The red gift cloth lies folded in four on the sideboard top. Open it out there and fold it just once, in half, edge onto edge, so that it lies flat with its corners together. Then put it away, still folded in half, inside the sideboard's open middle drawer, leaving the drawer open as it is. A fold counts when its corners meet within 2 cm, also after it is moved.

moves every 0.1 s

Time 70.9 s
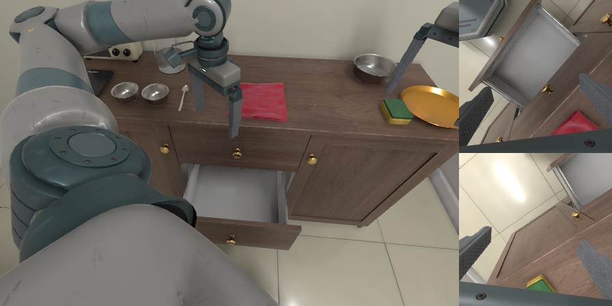C552 R598583347500600500434500575128e612534265 L487610365500600500434500575128e404558370

R500499498500500500493 L500499499500500500493
R496500500500504501500 L503499501501499500500
R491502502499510502493e492494506 L508499505501498499493
R484506505499518503500e489494510 L515500510502496498500
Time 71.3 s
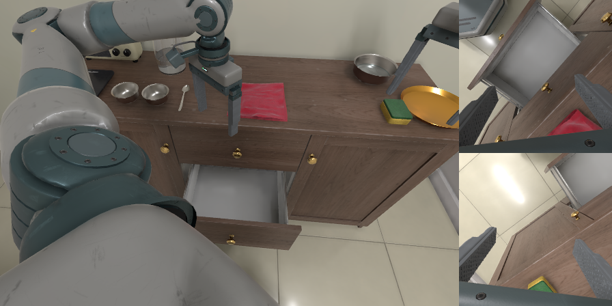C552 R596583348499600499438500579114e612534266 L489610366500600501433500574115e405558370

R478508508498525504493 L521501514503494498493
R472510510497531505500 L526502518504492498500
R468512512497535507493 L530503521505491497493
R466515513496539507500 L533503524505490497500
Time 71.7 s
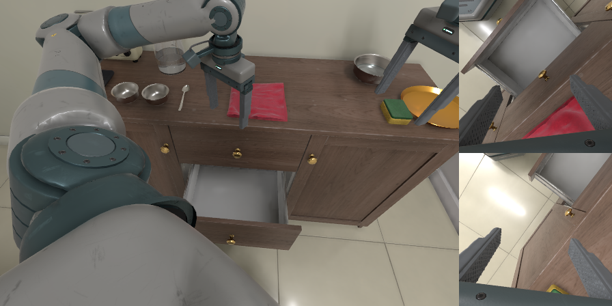C552 R588587351493600497468500595100e608534269 L497611372503600505427499568101e412562374

R463516514496541508493 L535504525506490496493
R463517515496541508500 L536505525506490496500
R462517515496541508494 L536506525506490496493
R465517515496539508500 L535506524506490496500
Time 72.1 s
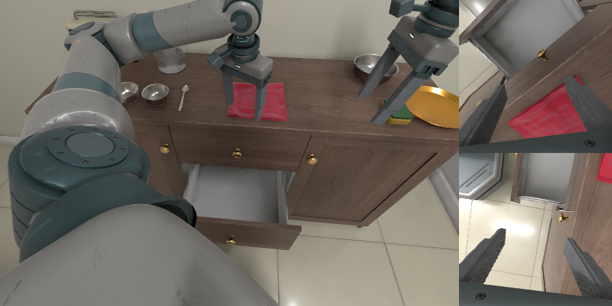C552 R576592357483599498512504599087e603538274 L508613380506599511420498560087e421567377

R466517515496537508495 L533506523505490497493
R467519515496535508500 L532508523505490497500
R467520515495535508494 L533511523505490497492
R467523516495535508500 L534515524506489496500
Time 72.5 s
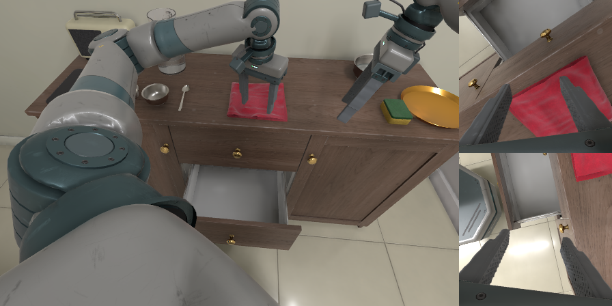C552 R566599362475597501548512587076e599543277 L518616388507598516414498550072e431572380

R467524517495536509495 L536518524506489496493
R467525517495535509500 L535520524506489496500
R467525517496534509494 L534521524506489496493
R470524515496531509500 L531520522505490497500
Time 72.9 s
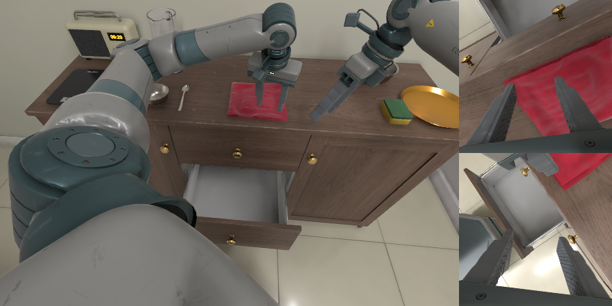C552 R555607368467594507576522562065e596549279 L529623396509597523408499539058e440578381

R473521514497528508495 L528519519505491497493
R479517511497522506500 L523515515504493498500
R484512508498517505500 L517511511503495498500e514507500
R489507504499511503500 L510506507503497498500e508503500
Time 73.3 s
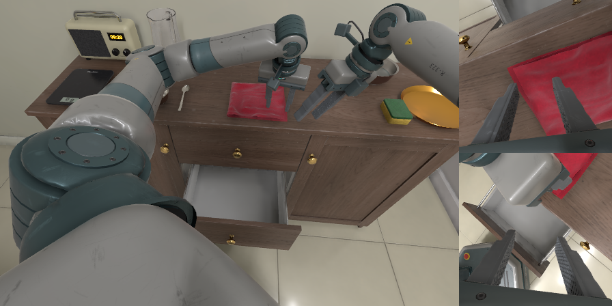C552 R549613372463592512586529541060e595554280 L536628401509596527405500532051e447582381

L505503502
hold
hold
L501499499500500500500
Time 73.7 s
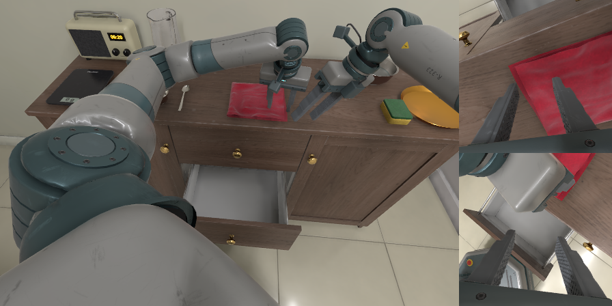C552 R548613372463592514588530538060e595555280 L537629402510595528405500531051e448582381

hold
L500498499
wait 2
R500499498
R500498497 L499497498
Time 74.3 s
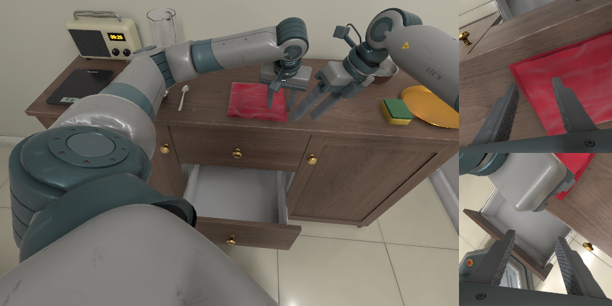C552 R548613372463592514588530538060e595555280 L537629402509595528405500531051e448582381

hold
hold
L500498498
hold
hold
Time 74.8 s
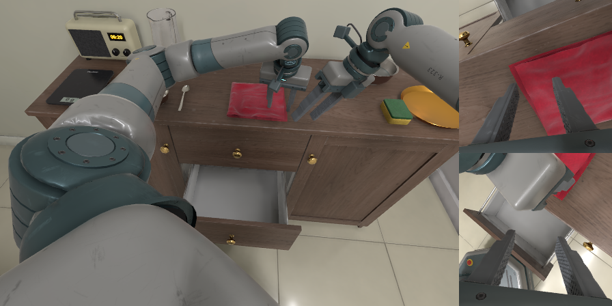C552 R548613372463592514588530538060e595555280 L537628402509595528405500531051e448582381

L500503498500500500491
L500508498500500500484
L501514498
L501517499500500500491
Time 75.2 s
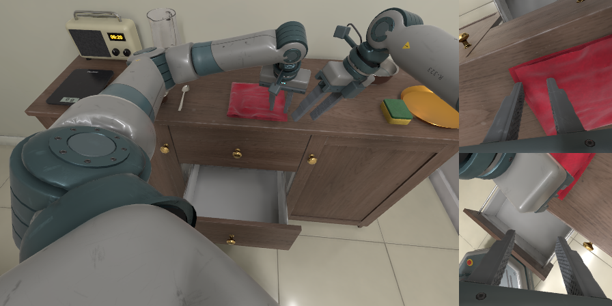C552 R548613372463592514588530538060e595555280 L537631401509596528405500531035e448583381

L501516499
L501513499
hold
L500503498
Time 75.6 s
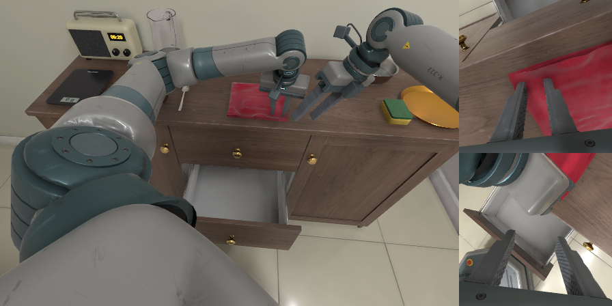C552 R548613372463592514588530538060e596555280 L538635402509596528405500531025e448585380

L500502498
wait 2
L500500498
L500499498
L500498498
L500498498500500500495
hold
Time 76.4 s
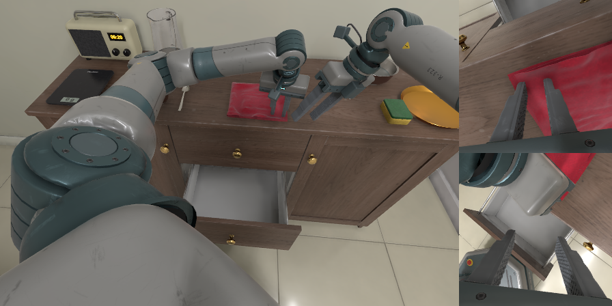C552 R548613372463592514588530538060e595555280 L538635401509596528405500531021e448585380

L501499498500500500495
hold
L502499499500500500494
hold
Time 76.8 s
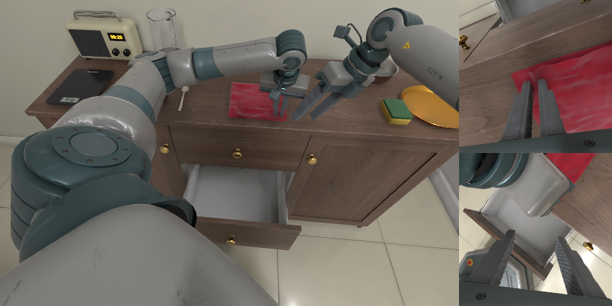C552 R548613372463592514588530538060e595555280 L538635401510596528405500531010e448585380

L502499498500500500497
hold
L502499498500500500495
hold
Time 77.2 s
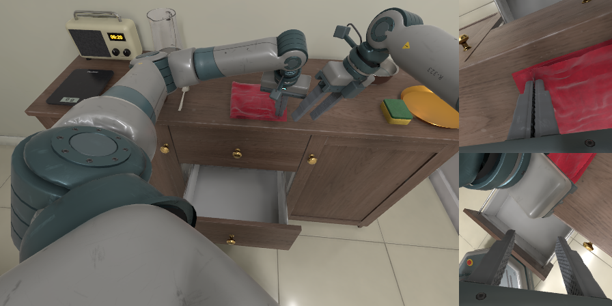C552 R548613372463592514588530538060e595555280 L539635401510596528405500531002e449585380

hold
L501499498
hold
L499496499
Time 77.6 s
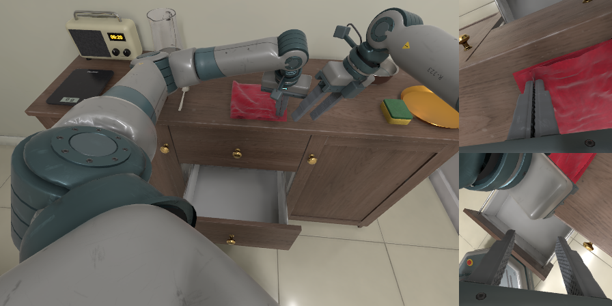C552 R548613372463592514588530538060e595555280 L539635401510596528405500531002e449585380

L496493501
L493487503
L490483505
L489482505
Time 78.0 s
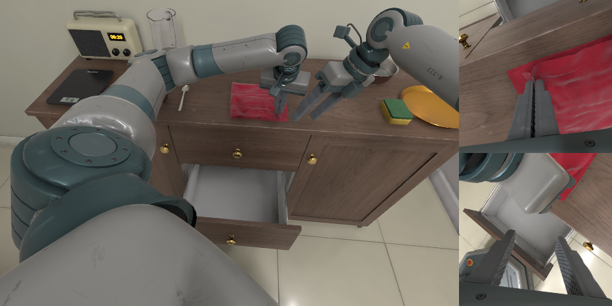C552 R548613372463592514588530538060e595555280 L537632402510596528405501531002e448583380

L491485503
L494490501
hold
hold
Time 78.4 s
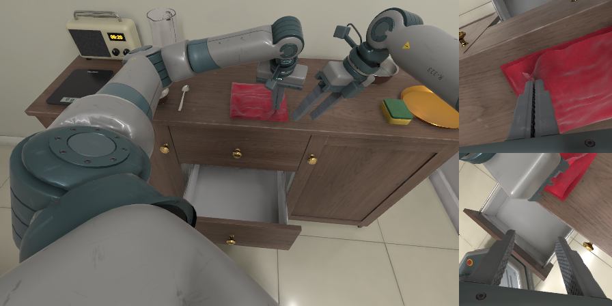C552 R548613372463592514588530538060e595555280 L535629403510596528405500531002e446582381

hold
hold
R498501503503502499500 L496494504501503500500
R496504508507505498500 L493490510501506500500
R493508515512509497500 L488485517501510500500
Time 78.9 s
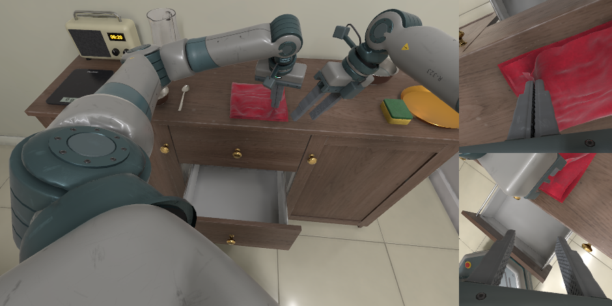C552 R547614373464592517588528537060e596555280 L534628404510595528406500533002e444581381

R491511521516512496500 L484481522500513500500
R489513527520514496500 L482479526500515500500
R488514530523516495500 L480478528500517499500
R486515532525517495500 L480480528501517499500
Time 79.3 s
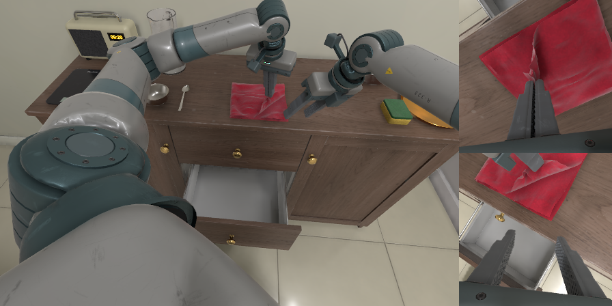C552 R545618381472588538594517528060e599558277 L529622412514596526412500547002e438576381

R486516533526517495500 L481482528501517499500
R485516532526517495500 L481483529501517499500
R485515531525516496500 L481485530501518500500
R486513528522515496500 L481486530501518500500
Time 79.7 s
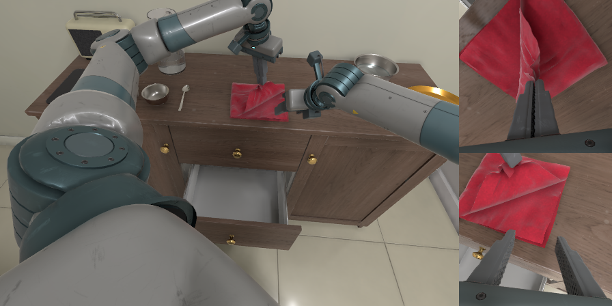C552 R541624392488575565599506513060e597562278 L523617422520595523423501563002e431572380

R488510525520513497500 L482487529501517500500
R491508519516510497500 L485489524501514500500
R494505513512507498500 L489492517501510500500e496493500
R497501507 L493495509501506500500
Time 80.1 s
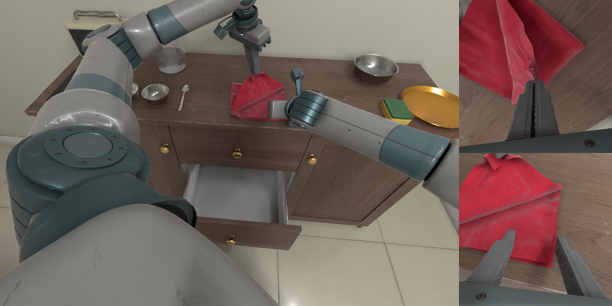C552 R538628399498562578600501501060e592572280 L518614430523595520434500575002e429569379

L497496504
hold
R500499500501501499500
R500499499
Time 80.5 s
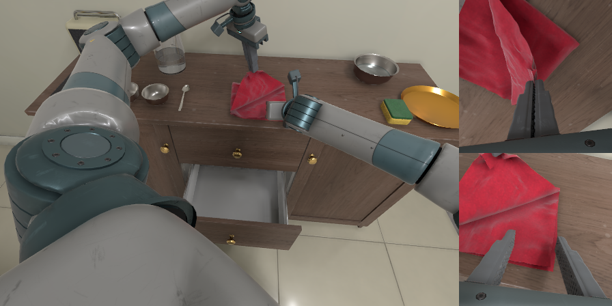C552 R537628400500560580600501499060e590574281 L517613432524595520436500577002e428568379

hold
R500499499500500500500
hold
L500499498
R500498498
hold
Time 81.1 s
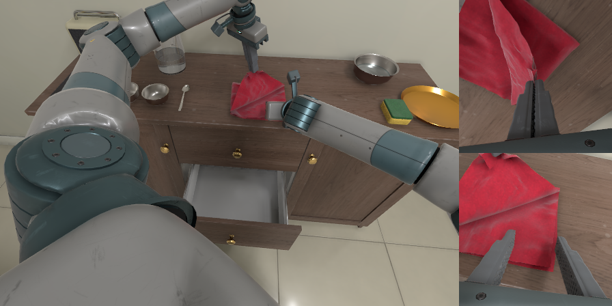C552 R537628400501560580600500499060e590574281 L517613431524595520436500577002e428568379

hold
L500499499
L500499499499501500500
hold
L500499498
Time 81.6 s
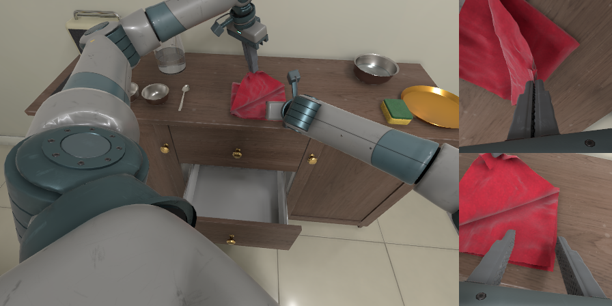C552 R537628400501560580600500499060e590574281 L517613432524595519436500577002e428568379

L500499498500500500500
hold
hold
R502502498500500500483
R503505498500500500466
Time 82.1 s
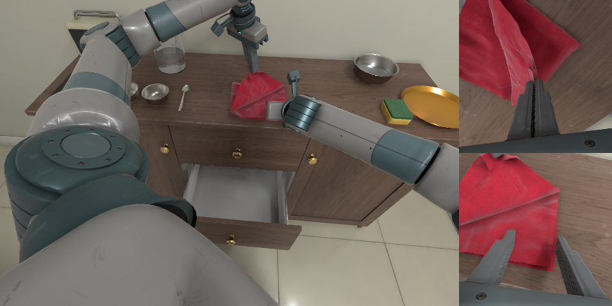C552 R537628400500560580600500499055e590574281 L517613431524595519436500577002e428568379

R505508498
R505510498
R503511498
R502511498
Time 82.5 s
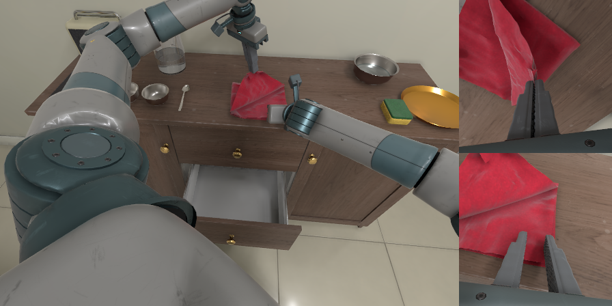C552 R539631400500560580600500499026e591576280 L517613431524595519436500577002e428568379

R500510498
R500508498
hold
hold
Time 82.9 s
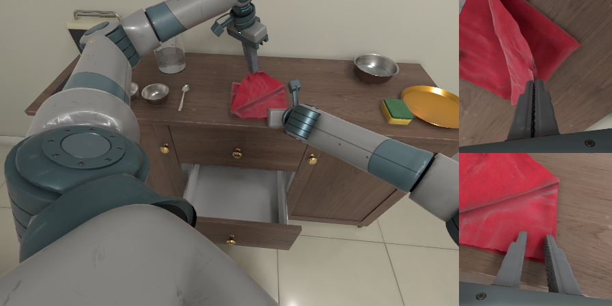C552 R539634400501560580600500499026e590578279 L517613431524595519436500577002e428568379

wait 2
R500500499
R500499498
hold
R500499498500500500495
Re498496502
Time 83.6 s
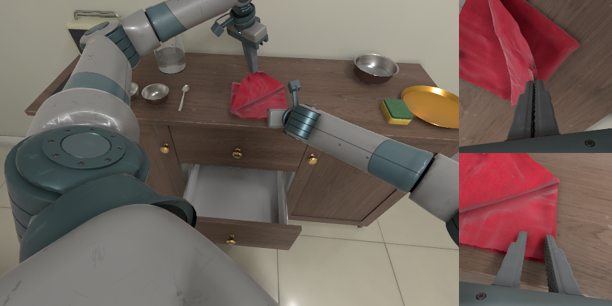C552 R539634399501560580600500499022e591578279 L517614431524595519436501577002e428568379

R501499499500500500493
R501499499
R501499499500500500495
R502499499
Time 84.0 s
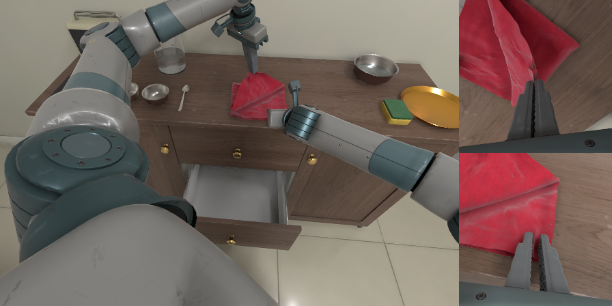C552 R539634400501560580600500499010e591578280 L517614431524595519436500577002e428569379

R502499499500500500497
R502499499
R502499499500500500495
R502499499
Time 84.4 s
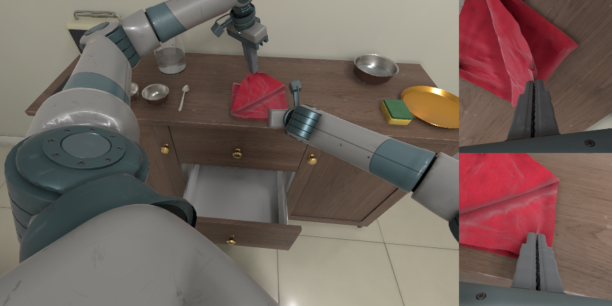C552 R540634400501560580600500499001e591578279 L517614431524595519436500577002e428569379

R502499498
R502499498
R502498499
R499495500
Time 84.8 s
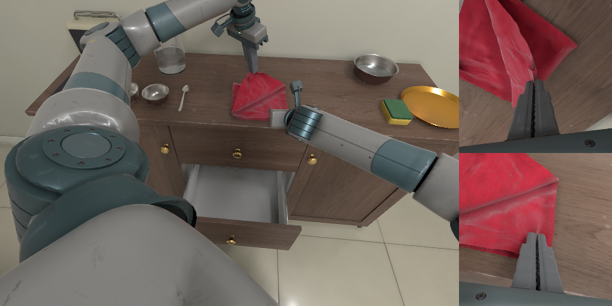C552 R540634399500560580600500499001e591577279 L517614431524595519436500577002e428569379

R496492501
R492487502
R489483502
R489483502
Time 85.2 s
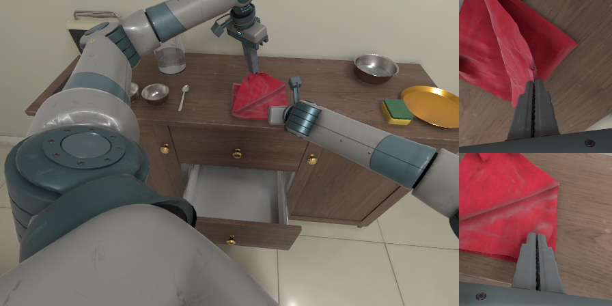C552 R539631400501560580600500499001e590576280 L517614431524595519436500577002e428568379

R490485502
R494490501
hold
hold
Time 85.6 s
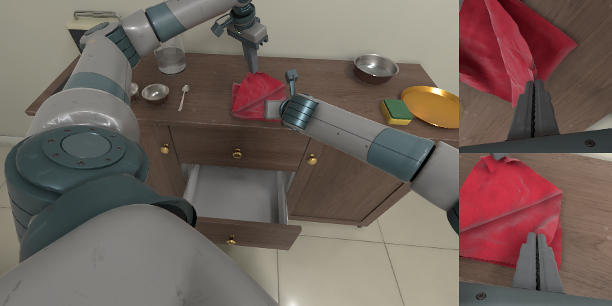C552 R536628401501560580600500499001e589574281 L517614431524595519436500577002e428568379

hold
hold
R498486496501499500500 L499488503502504502500
R497473492502498501500 L499476508504508503500
R496456488504497502500e517478495 L498462513506512506500
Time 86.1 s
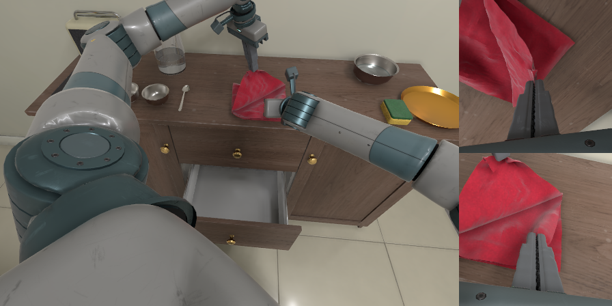C552 R536626401500559580600500500001e590572281 L517613432523595519437499578002e429568380

R495446485505496502500 L497452517507516507500
R493435483506494502500 L496444521509519509500
R491428481506494503500e522467490 L495438524510522510500
R489422480507493503500e522463489 L493433526511524512500
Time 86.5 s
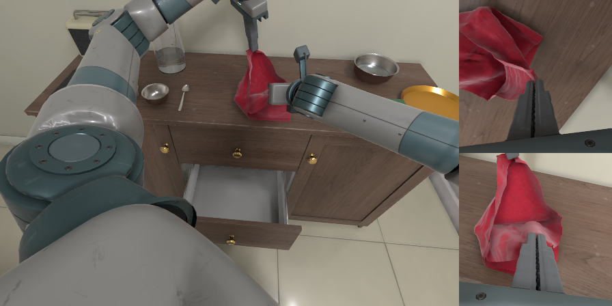C552 R534606396494554584600502505001e597563278 L516595439519595524455487589002e435562382

R487419479508492503500 L493431527512525513500
R486419478508491503500e519462488 L492431527512526513500e522479505
R486420478508491504500e516463488 L491432527512527513500e527466505
R485424478508491504500e515465488 L489436526512527513500e521464502
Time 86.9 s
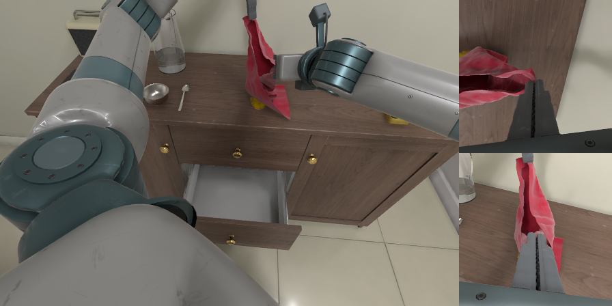C552 R530581390485547587599505514001e603551275 L513574448514594531484471595002e444553384

R484430479507491504500e513470488 L489440525512527513500
R484439479507492503500e511475489 L488449523512526512500
R484448481506492503500e507480492 L487457520511525511500
R481458484506492503500e505486494 L485466518510524511500
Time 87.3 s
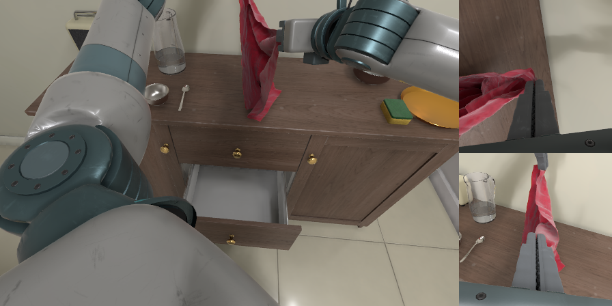C552 R525561384476540589597507523001e607542271 L510558456512592538516460590002e448542384

R479465487505491503500 L483472516508523511500
R474469490505490503500 L481476514507523512500
R471471492505490503500 L479478512507524513500
R466472495505490503500 L477479510506524514500
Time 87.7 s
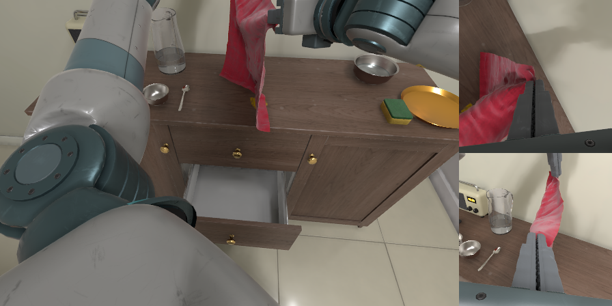C552 R517550381466534588594509533001e607538270 L504550461511590542543457579002e448537384

R462474497505489503500 L475480510505525515500
R459475500505489503500e484492511 L474481509505524516500
R457477501505489503500 L474482508504524517500
R458478502505489503500 L474484507504523517500
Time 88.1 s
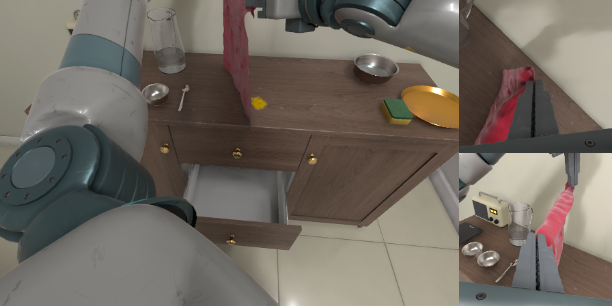C552 R505543381455529585589510544001e603536273 L496544465507589545569463562002e446533383

R458479503504489503500 L475485506503522516500
R461481504504490503500 L476487505503520515500
R463483504504491503500 L478488504502519514500
R468486504503493502500 L480489503502516513500
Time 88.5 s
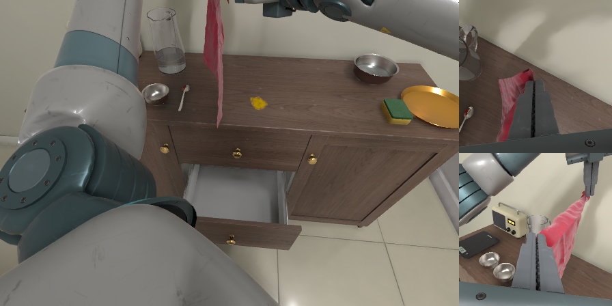C552 R492537382445524580583510554001e596534278 L489540467502589546587475543002e445530382

R472488503503494502500e482491509 L484491502502514511500
R479491502502495501500e485491507 L488493501501510508500
R485493501 L492494500501507506500
L495496499
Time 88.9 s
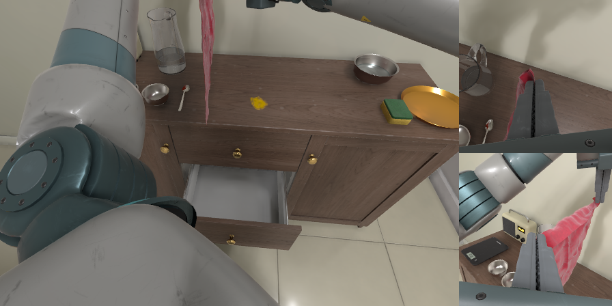C552 R485534384440521577580510559001e592532280 L484538468499588547594484531002e444529381

hold
hold
R499499498500499500500
hold
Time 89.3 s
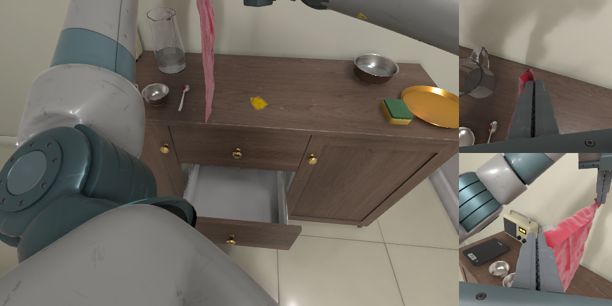C552 R484534384440521577580510560001e591532280 L484538468499588547594486530002e444529381

hold
hold
hold
hold
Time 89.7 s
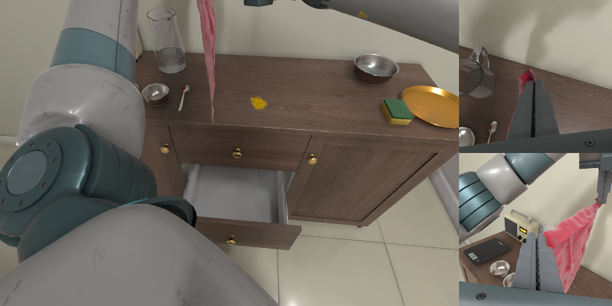C552 R484534384439521577579510560001e591531280 L484538468499588547594485530002e444529381

hold
hold
hold
hold
